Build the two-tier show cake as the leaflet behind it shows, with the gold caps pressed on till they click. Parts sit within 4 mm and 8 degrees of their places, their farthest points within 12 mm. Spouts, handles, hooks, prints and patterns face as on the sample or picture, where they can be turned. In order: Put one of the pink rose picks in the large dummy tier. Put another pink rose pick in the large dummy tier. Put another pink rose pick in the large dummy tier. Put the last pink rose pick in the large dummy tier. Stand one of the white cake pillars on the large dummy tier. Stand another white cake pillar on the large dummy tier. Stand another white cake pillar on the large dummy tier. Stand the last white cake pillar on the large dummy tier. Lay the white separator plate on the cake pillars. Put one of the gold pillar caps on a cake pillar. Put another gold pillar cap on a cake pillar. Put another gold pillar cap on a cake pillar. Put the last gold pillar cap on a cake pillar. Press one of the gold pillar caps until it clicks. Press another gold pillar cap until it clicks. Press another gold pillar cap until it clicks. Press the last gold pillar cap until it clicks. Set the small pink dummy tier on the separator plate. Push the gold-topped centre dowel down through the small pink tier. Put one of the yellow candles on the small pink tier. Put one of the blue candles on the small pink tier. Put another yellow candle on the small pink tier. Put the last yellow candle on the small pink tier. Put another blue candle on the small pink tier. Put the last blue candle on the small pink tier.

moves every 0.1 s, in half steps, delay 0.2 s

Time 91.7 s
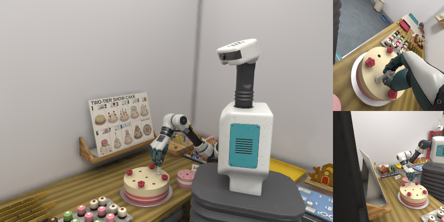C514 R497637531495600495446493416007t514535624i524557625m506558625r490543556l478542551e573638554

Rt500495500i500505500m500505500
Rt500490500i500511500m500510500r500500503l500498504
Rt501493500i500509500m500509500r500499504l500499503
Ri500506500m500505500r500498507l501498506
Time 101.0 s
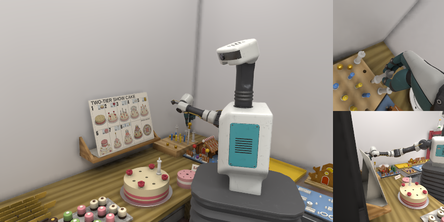C514 R541628678501600500530500595007t516535624i524559626m506554626r490543556l478541551e585596587

R441452442477464509500
R440462436479464508500
R441468435482462509500
R444474431482460509500
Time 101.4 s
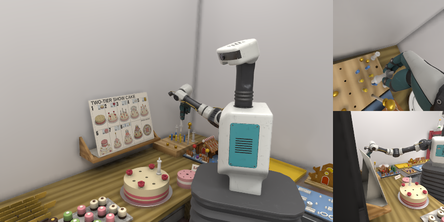C514 R528616668498599483504517598007t516535624i524559626m506554626r490543556l478541551e575593588

R447478429483462510500
R449482425483462510500
R452484426485462509500t500516495i498489496
R456484424486460508500t500518493i498488495m499492496
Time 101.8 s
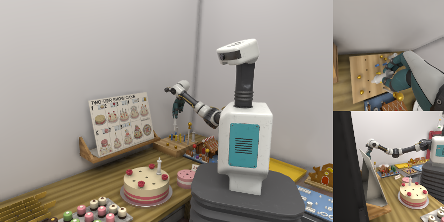C514 R517612656499596471478528594007t516535624i524559626m506554626r490543556l478541551e571593588

R456486421487460510500t500519493m499491496
R461488421487460510500t501521492i497488495
R465490420487460510500t502522492i497488495m500490495
R467490419490458511500m500491495
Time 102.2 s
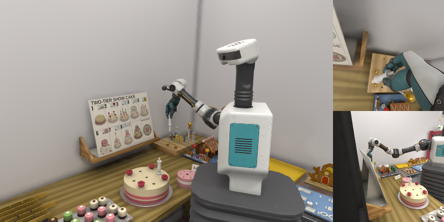C514 R509609644502593464456533584006t514535624i525558625m506554626r490543556l478541551e570593588

R469490418490458511500
R473490418493460511500
R476492419493460511500
R479494419493458511500
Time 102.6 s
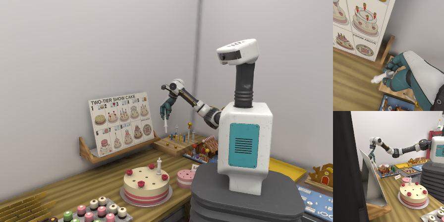C514 R501607627508591459431534563006t515535624i524558625m506554626r490543556l478541551e573593588

R480494418493458511500
R482494417496458512500
R485494418497460511500
R487492418498460513500
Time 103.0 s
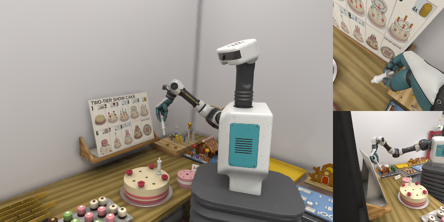C514 R498606614512590458416532544006t515535624i524558625m506554626r490543556l478541551e575593588

R489494417497458514500
R492494418498458513500
R495496419498458513500
R495496419499460514500
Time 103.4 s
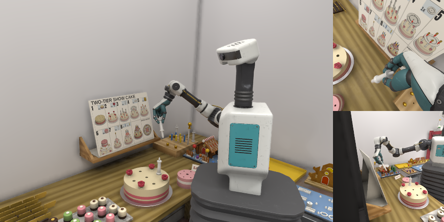C514 R495605598516591461404524515006t515535624i524558625m506554626r490543556l478541551e578593588

R497496419501460513500
R500496420501460513500t503521492i497487495
R502496419501458513500
R502496419501458513500
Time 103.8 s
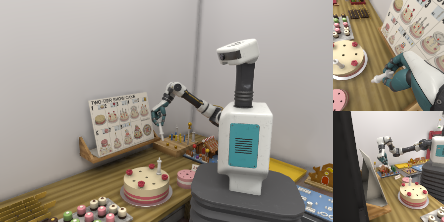C514 R495604585518592466402517493006t515535624i524558625m506554626r490543556l478541551e579592588

R503496421502460515500t502518493i497488495m500493496
R503496421502460515500t502515495i497490496m500494497
R506498421505460516500
R506496419505458516500
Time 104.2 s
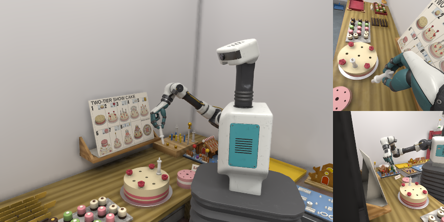C514 R495604571517594472406508467006t515535624i524558625m506554625r490543556l478541551e579594588

R507496420505458516500i498489496
R506496421504460514500
R507498423505460516500
R507498423505460516500
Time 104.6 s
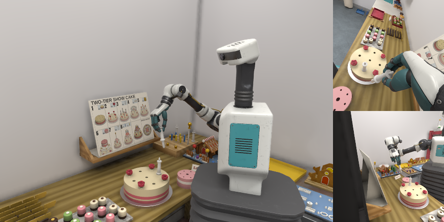C514 R497603556513597481420499441007t516535624i524558625m506554625r490543556l478541551e575599586

R507496423508460516500
R507496423508460516500
R506494421508460516500
R503494425508460516500
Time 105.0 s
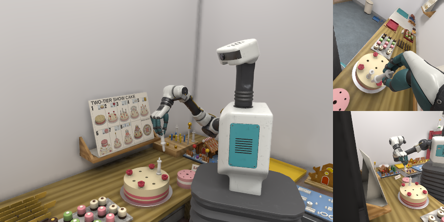C514 R499602543507599488438494422007t516535624i524558625m506554625r490543556l478541551e566607581

R499492430507464515500
R497492441506470513500
R495492454505478509500
R495496473503486505500
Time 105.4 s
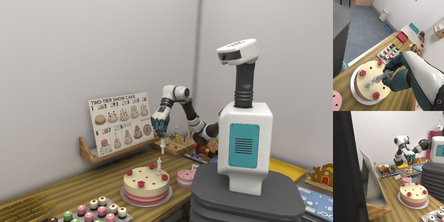C514 R499601531499600493458493409007t516535624i524558625m506554625r490543556l478541551e553616571

hold
R499502494
Rt501515495i497489496m500495498
hold
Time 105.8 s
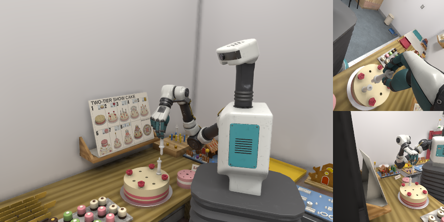C514 R499600528496600494464493407007t516535624i524558625m506554625r490543556l478541551e548618568

B499502505
B496507519
B493513537
B491518549
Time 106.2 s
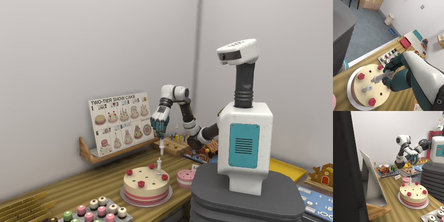C514 R498600527497600493465493407007t516535624i524559625m507554626r490543556l478541551e548618567

B491518549
B493514537
B497507518
hold
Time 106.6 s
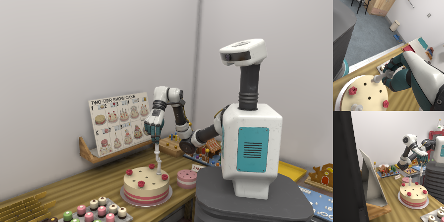C514 R493600508497600494477493403007t516535624i524559625m507554626r490543556l478541551e536618556

hold
hold
hold
hold
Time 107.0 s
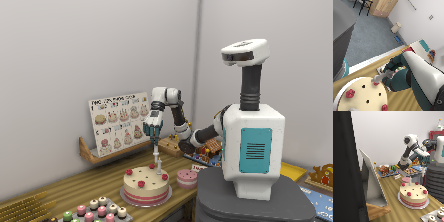C514 R492600508498600493479493403007t516535624i524559625m507554626r490543556l478541551e535618554

hold
R494502494
hold
hold
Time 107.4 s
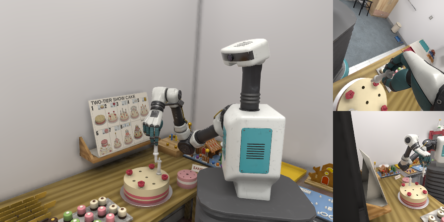C514 R492600507497600493479493403007t516535624i524559625m507554626r490543556l478541551e534618553

hold
hold
R496518493
R496538493
R496564493
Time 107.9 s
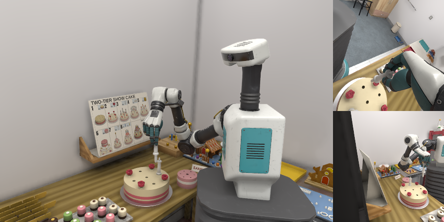C514 R492600507497600493479493403007t516535624i524559625m507554626r490543556l478541551e534618553

R494578494
R496586493
R496582493
R496568493
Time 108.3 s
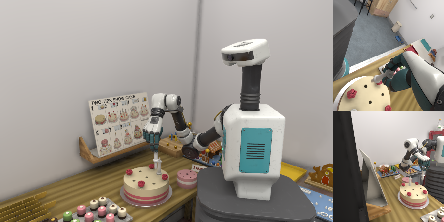C514 R492612507498600493479493403007t516535624i524559625m507554626r490543556l478541551e543627551

R494552494
R494530494
hold
R495504491
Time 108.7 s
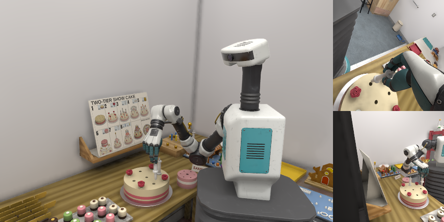C514 R492623507498600493479493403007t516535624i524559625m507554626r490543556l478541551e549632547

hold
hold
R495506496500500504500
R494510499502500508500
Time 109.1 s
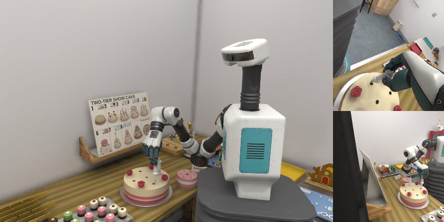C514 R492624507498600493479493403007t516535624i524559625m507554626r490543556l478541551e549632547

R494510499502500508500
hold
hold
hold
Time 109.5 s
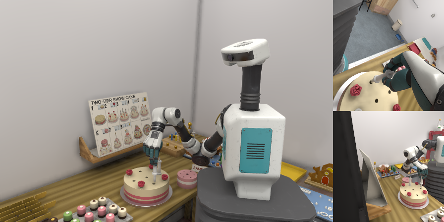C514 R492625508493600494479493403007t516535624i524559625m507554626r490543556l478541551e552632549

hold
hold
R492506491
R490506492
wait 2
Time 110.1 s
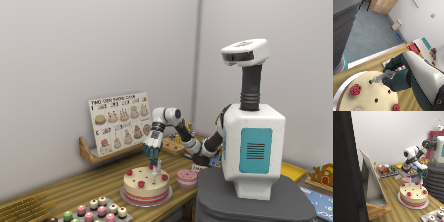C514 R492625508493600494479493403007t516535624i524559625m507554626r490543556l478541551e552632549

hold
R496504493
R497508495
R499516494
R496524493
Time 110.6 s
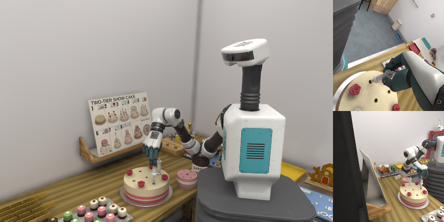C514 R492625508493600494479493403007t516535624i524559625m507554626r490543556l478541551e552633548

R496534493
R494540494
R496544493
R496548493t500517494i497487495m499494497
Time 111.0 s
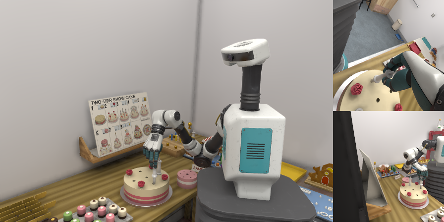C514 R492629508493600494479493403007t516535624i524559625m507554626r490543556l478541551e554634547

R496548493t500519493i497486495m499493497
R497540495t501521492i497485494m499492496
R495528496
hold
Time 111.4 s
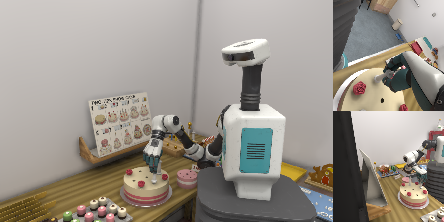C514 R492635508493600494479492403006t515535624i524558625m506554626r490543556l478541551e558637544

hold
R496508493t501516495i498489496m500494498
R496504493t500505499i499496499m500498499
Rt500499500i500501500m500501500
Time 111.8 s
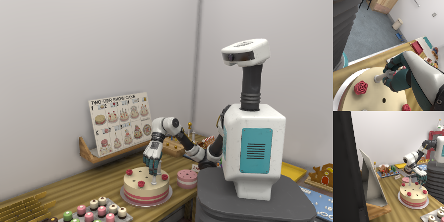C514 R492637508493600494479492403006t515535624i524558625m506554626r490543556l478541551e559638543

R494504494t500497500i500503500m500503500
Rt500495500i500505500m500505500
Rt500489500i500510500m500515500r500498504l500500503
Rt500493500i499510500m500516499r500499504l500499503
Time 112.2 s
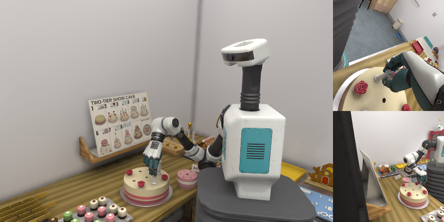C514 R492637508493600494479493403012t514532624i524562625m506557626r490543556l478541551e558638543

Ri499505500m500510500r500498507l501498506
Ri499500500m500501500l500499504
R495490491t501491500i500507500m500507500r500500504l500500503
R495470491r500500502l500500502
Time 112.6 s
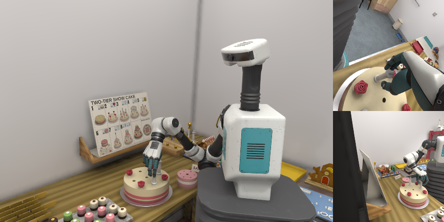C514 R492637508493600494479493403030t514525624i523570626m506571625r490541562l478540556e558638543

R494442494500504500500r500500502
R494418494500510500500t500497500m500502500
R489404497500520500500r500500502l501500501
R480406505500530500500
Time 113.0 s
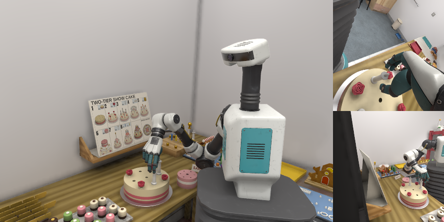C514 R492628508493600494476492403046t515516624i524577626m506578625r490541565l478540558e554633548

R471416518497538499500
R465426531497540499500l500499501
R461432543498542501500
R457438552498542501500
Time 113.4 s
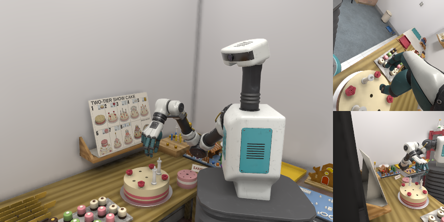C514 R489613512492600495458492410046t515516624i524577626m506577625r490541566l479540559e549624556

R456446558498542501500
R456452562498540501500
R458456566498540501500
R461460571500542500500
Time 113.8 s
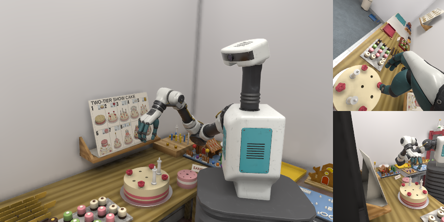C514 R482600525490599496433490427046t515516624i524577626m506577625r490541566l479539560e551609569

R462462572500542500500
R462464572500540500500
R463466574498540501500
R464466576498540501500
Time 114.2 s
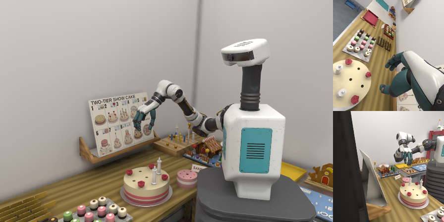C514 R477593538488599498417489445046t515516624i524577626m506577625r490541566l479539560e554602574

R468468578500542500500
R468468578499542498500
R469468580499542498500
R471470579500540500500
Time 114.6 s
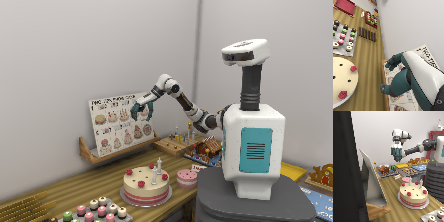C514 R472586556488599500405488472046t515516624i524577626m506577625r490541566l479539560e553597576

R472470581500540500500
R474470580500542500500
R475470581500542500500
R478470582500542500500
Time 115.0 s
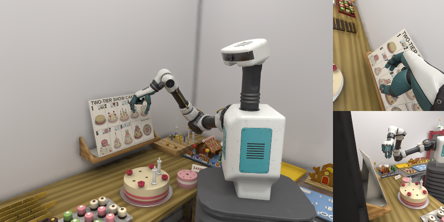C514 R468581570488599502401488496046t515516624i524577626m506577625r490541566l479539560e548597574

R478470582500542500500
R476470583500542500500
R475470581502540499500
R475470581502540499500
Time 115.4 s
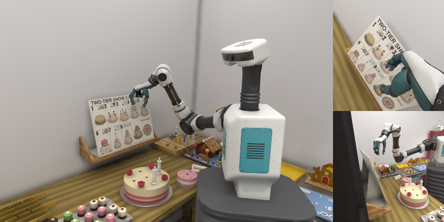C514 R464574588488599504404487527046t515516624i524577626m506577625r490541566l479539560e533596567

R475468578502540499500
R476466576500540500500
R479468565502536499500
R483472548502528499500
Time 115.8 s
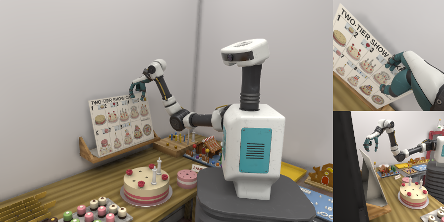C514 R460568604490599505414488550046t515516624i524577626m506577625r490541566l479539560e520587560

R489482528503518501500
R493492511503508501500
hold
hold
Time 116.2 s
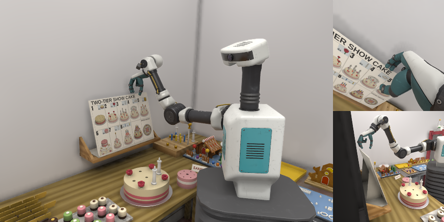C514 R458564611490599507422488562046t515516624i524577626m506577625r490541566l479539560e515581556

R499500494
hold
hold
hold
R500498496
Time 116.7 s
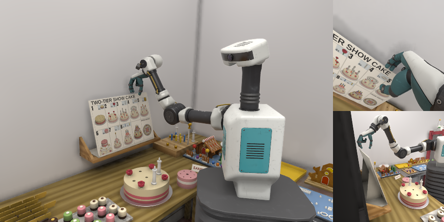C514 R457564612490599508422488562046t515516624i524577626m506577625r490541566l479539560e515581556

hold
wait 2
B500500499
B501497491
R500500496 B502492477
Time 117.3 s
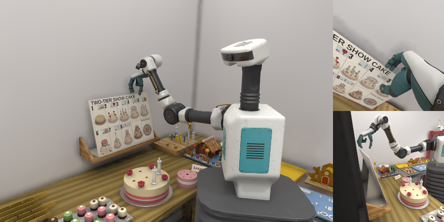C514 R457564611490599508422488562046t515516624i524577626m506577625r490541566l479539560e514580556

B504487460
B505482445
B506478435
B506475428
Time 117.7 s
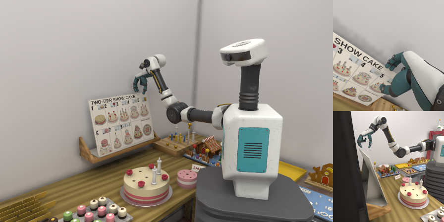C514 R469564624491599509427488568046t515516624i524577626m506577625r490541566l479539560e524580567

B506476427
B505477429
B505480438
B504483449
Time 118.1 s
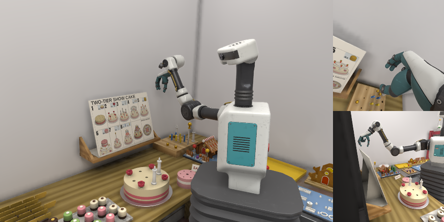C514 R503564653493599510442488581046t515516624i524577626m506577625r490541566l479539560e548581586

B503487464
B501492481
hold
hold
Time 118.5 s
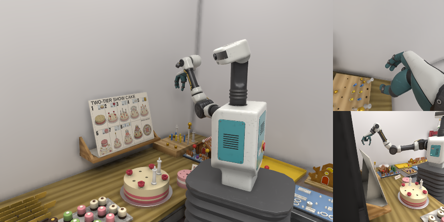C514 R530564667495599511453488588046t515516624i524577626m506577625r490541566l479539560e566581595

R494498487
hold
hold
hold
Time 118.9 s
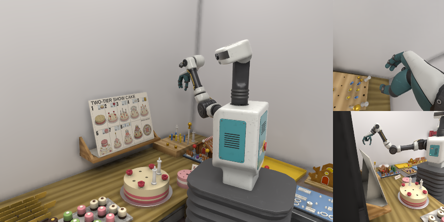C514 R529563666495599511453488588046t515516624i524577626m506577625r490541566l479539560e565581594

hold
hold
hold
R503502493
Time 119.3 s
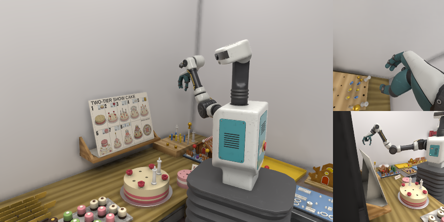C514 R530564667495599511454488588046t515516624i524577626m506577625r490541566l479539560e566581595

R504514495500500500500e481506495
R503532498e480524498
R502552496e479544501
R501562497500500500500e482558502
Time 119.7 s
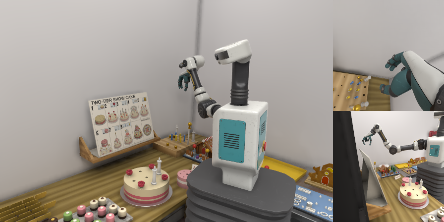C514 R530564666495599511453488588046t515516624i524577626m506577625r490541566l479539560e566582595

R502560496e483558503
R504554495e482554504
R506548494e479550504
R505546492e479550504
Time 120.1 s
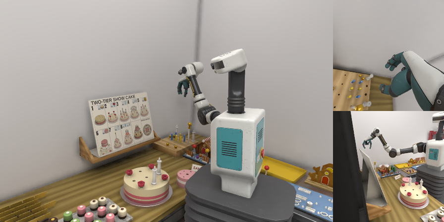C514 R530577667496599511453488588046t515516624i524577626m506577625r490541566l479539560e566596596

R506540494e477546505
R506524494e472532503
R507508493
hold
